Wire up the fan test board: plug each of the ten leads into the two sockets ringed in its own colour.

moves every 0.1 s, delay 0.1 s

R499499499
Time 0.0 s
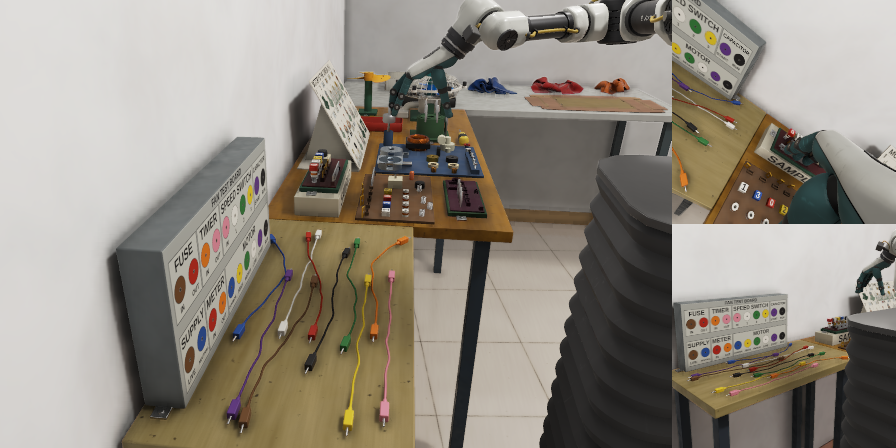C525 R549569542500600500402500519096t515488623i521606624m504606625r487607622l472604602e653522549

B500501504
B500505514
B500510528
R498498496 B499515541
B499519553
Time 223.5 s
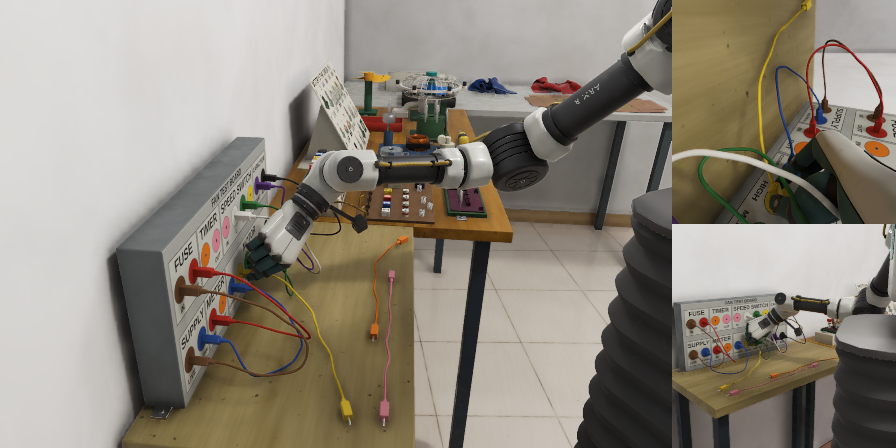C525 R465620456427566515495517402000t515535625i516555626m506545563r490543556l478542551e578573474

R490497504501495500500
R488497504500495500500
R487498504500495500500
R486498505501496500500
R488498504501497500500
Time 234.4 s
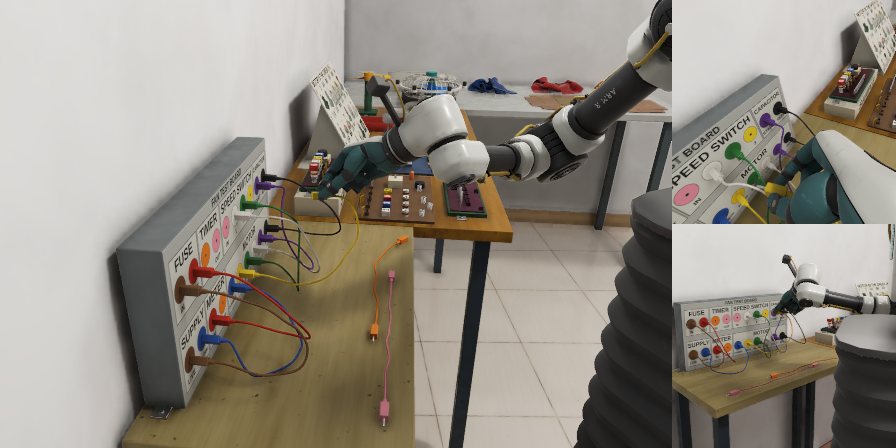C525 R494584465429567481484510598002t517534624i516558626m507545563r490543556l478542551e599574486

R470507535497520499500m500499503
R467512530496518498500t500506498i501493498
R466514521496515498500t500507498i501492497
R468512512497512498500t501508498i502491497m500501499r500501499l500501499
R474509504498509498500t501509497i502490496m500501498r500501498
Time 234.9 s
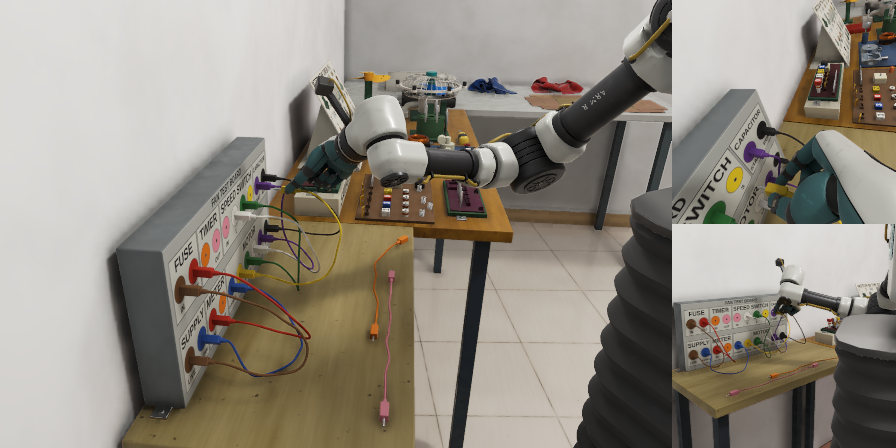C525 R479590479427569497512517598001t517535624i516557625m507544566r490542558l478541553e585577474

R480505499t501511496i502489496l500501499
R489502498500503499500m500500498
Rt500508498i501493498l500500499
R501498499t500505499i500495499m499500500l501500500
Rm499500502r500499501l501499501
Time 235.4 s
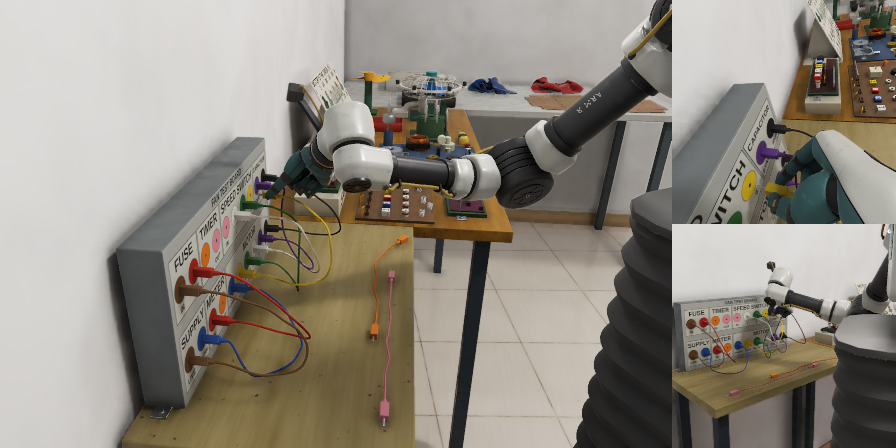C525 R474592479429570500517517597001t517535624i516558626m507545563r490543556l478542551e579578466

Rm500499503r500499502l501499502
Rt500505499
hold
R498498500500498499500
R494498501500496498500
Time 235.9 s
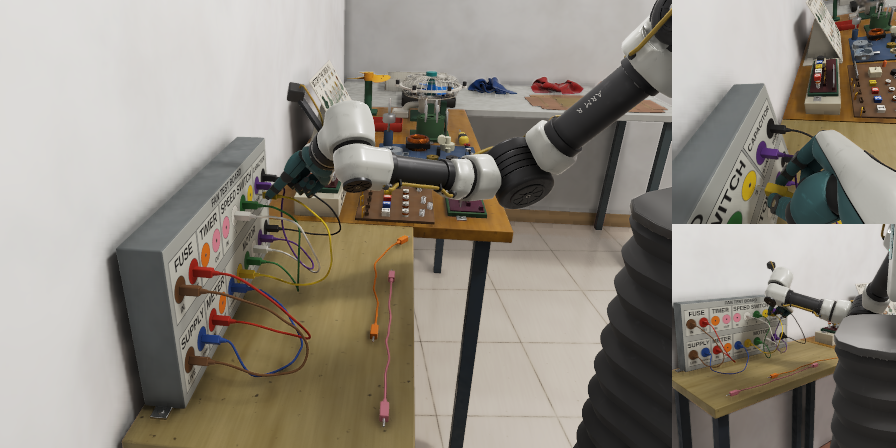C525 R473592479429570500517517597001t517534625i516558626m507544566r490542558l479541553e579578466

R493497502
R494498501500498499500
R495498501
R495498500
hold
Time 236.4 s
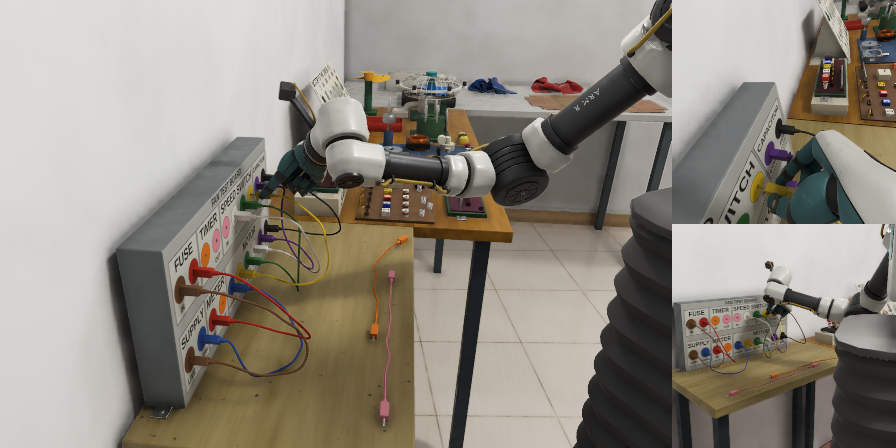C525 R470591480430572497514517598001t517534625i516558626m507544566r490542558l479541553e577576466

R499498499
Ri501494498m500500501r500500501l500500501
hold
Rt500506498i501493498
Rt501512496i502488496
